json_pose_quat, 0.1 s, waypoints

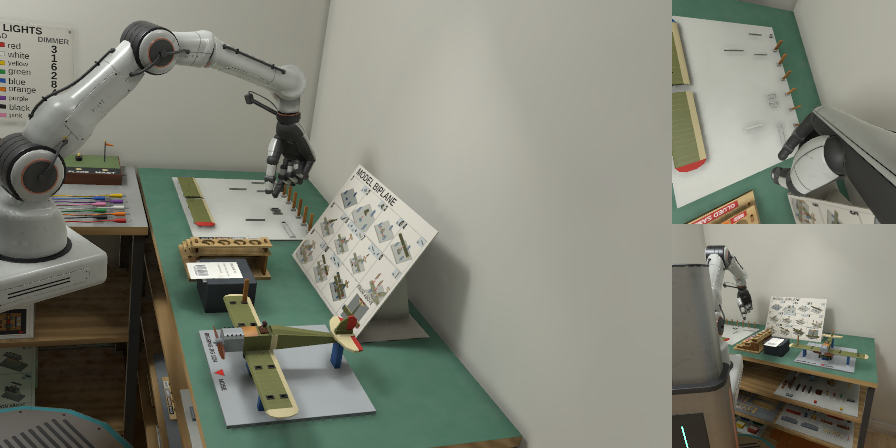R 712 -76 137, -46 -15 -87, 87 11 -48, 5, tips 21 48 177, 22 85 178, 9 62 105, -14 57 94, -30 55 84. Base. Camera -599 -1291 793, 74 56 -38, 64 -75 16
{"arm": {"position": [0.712, -0.076, 0.137], "rotation": [0.130, -0.630, -0.734, 0.217], "gripper": 0.005, "thumb": [0.021, 0.048, 0.177], "index": [0.022, 0.085, 0.178], "middle": [0.009, 0.062, 0.105], "ring": [-0.014, 0.057, 0.094], "little": [-0.030, 0.055, 0.084]}, "base": [0.000, 0.000, 0.000]}

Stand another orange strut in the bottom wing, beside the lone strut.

{"arm": {"position": [0.772, -0.027, 0.134], "rotation": [0.052, -0.544, -0.822, 0.161], "thumb": [0.021, 0.047, 0.176], "little": [-0.030, 0.055, 0.085]}, "base": [0.000, 0.000, 0.001]}
